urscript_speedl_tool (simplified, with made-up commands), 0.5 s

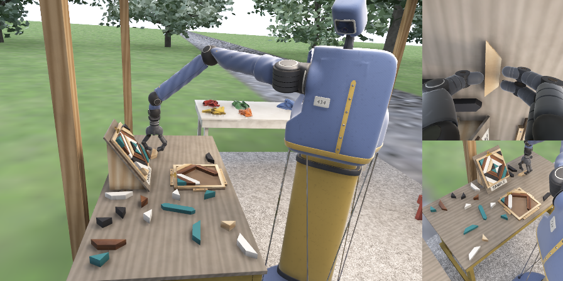R -327 781 1822, 0 100 0, 100 0 9, 33, tips 0 -28 158, 15 27 160, -15 27 160. Base. Camera 1659, 2 35 94, 100 -6 0

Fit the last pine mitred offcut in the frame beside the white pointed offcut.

speedl(in_tool([-0.002, 0.000, 0.030, 0.00, 0.00, 0.00]), a=5)
rq_move(214)
set_thumb([0.000, 0.009, 0.002])
set_index([0.000, -0.008, 0.000])
set_middle([0.000, -0.009, 0.000])
set_base([0.000, 0.000, 0.000])
